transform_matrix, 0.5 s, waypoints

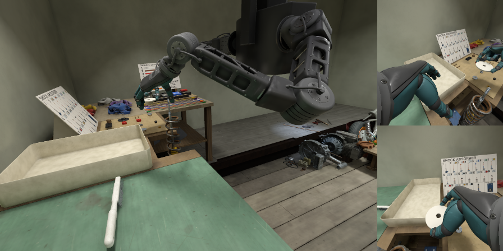R 568 -144 1016, 16 59 -79, 96 -26 0, 43, tips 15 7 124, 16 86 125, 6 45 63, -10 42 56. L 576 110 1051, -16 -47 -87, -94 34 -1, 91, tips 15 6 124, 21 -99 125, 4 -100 125, -13 -99 121. Base. Camera 697 738 1182, -33 -88 -35, -93 37 -7
right matrix: 0.205 0.965 0.164 0.568 0.764 -0.262 0.590 -0.144 0.612 0.004 -0.791 1.016; gripper: 0.043; thumb: 0.015 0.007 0.124; index: 0.016 0.086 0.125; middle: 0.006 0.045 0.063; ring: -0.010 0.042 0.056
left matrix: -0.298 -0.941 -0.160 0.576 -0.815 0.338 -0.471 0.110 0.498 -0.010 -0.867 1.051; gripper: 0.091; thumb: 0.015 0.006 0.124; index: 0.021 -0.099 0.125; middle: 0.004 -0.100 0.125; ring: -0.013 -0.099 0.121
base: 0.000 0.000 0.000

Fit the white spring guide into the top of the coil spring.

right matrix: 0.204 0.966 0.159 0.503 0.764 -0.259 0.591 -0.050 0.612 0.000 -0.791 1.079; gripper: 0.028; thumb: 0.016 0.026 0.123; index: 0.017 0.067 0.124; middle: 0.006 0.044 0.064
left matrix: -0.298 -0.941 -0.160 0.576 -0.815 0.338 -0.471 0.110 0.497 -0.010 -0.868 1.052; index: 0.021 -0.100 0.125; ring: -0.013 -0.099 0.122
